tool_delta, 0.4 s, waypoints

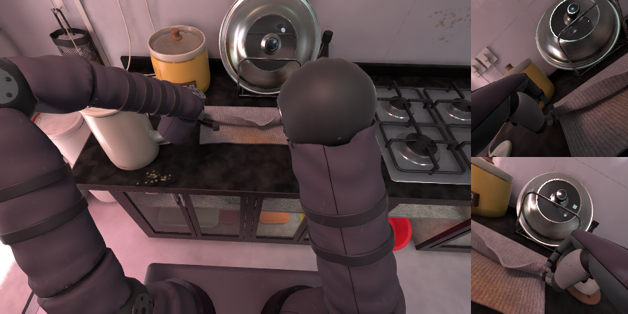R 167 604 603, -21 91 35, 4 -35 94, 0, tips 17 33 140, 15 48 141, 7 38 66, -9 37 57, -23 35 52. L -115 604 616, 4 90 44, -7 44 -90, 0, tips 15 -34 140, 15 -49 142, 7 -37 66, -9 -36 58, -23 -35 52. Camera 1467, 0 81 59, 100 0 0

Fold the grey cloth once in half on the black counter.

R500500500t504542479i509459471m500500500r500499500l500500500 Lt505458479i510543470m500500500r500500500l500501500
